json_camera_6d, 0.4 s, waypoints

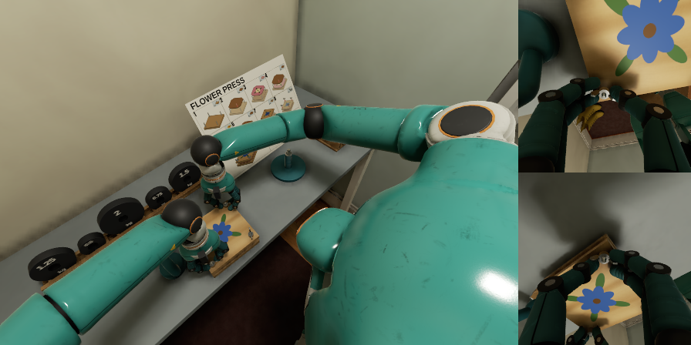R -103 97 726, 7 63 78, 99 -12 1, 13, tips 0 -16 146, 12 14 147, -12 14 146. L -126 229 622, 7 62 78, 91 -35 20, 12, tips 0 15 146, 12 -14 146, -12 -15 146. Base. Camera 1483, -7 -62 -78
{"right": {"position": [-0.103, 0.097, 0.726], "rotation": [-0.100, -0.770, 0.630, 0.992, -0.123, 0.007], "gripper": 0.013, "thumb": [0.000, -0.016, 0.146], "index": [0.012, 0.014, 0.147], "middle": [-0.012, 0.014, 0.146]}, "left": {"position": [-0.126, 0.229, 0.622], "rotation": [-0.398, -0.700, 0.593, 0.915, -0.350, 0.201], "gripper": 0.012, "thumb": [0.000, 0.015, 0.146], "index": [0.012, -0.014, 0.146], "middle": [-0.012, -0.015, 0.146]}, "base": [0.000, 0.000, 0.000]}

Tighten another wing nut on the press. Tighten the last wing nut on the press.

{"right": {"position": [-0.108, 0.096, 0.727], "rotation": [0.682, -0.599, 0.420, 0.728, 0.499, -0.470], "gripper": 0.012, "thumb": [0.000, -0.015, 0.146], "index": [0.012, 0.013, 0.147], "middle": [-0.012, 0.014, 0.146]}, "left": {"position": [-0.121, 0.229, 0.622], "rotation": [0.464, -0.710, 0.530, 0.884, 0.329, -0.333], "gripper": 0.012, "thumb": [0.000, 0.016, 0.146], "index": [0.012, -0.013, 0.147], "middle": [-0.012, -0.013, 0.146]}, "base": [0.000, 0.000, 0.000]}
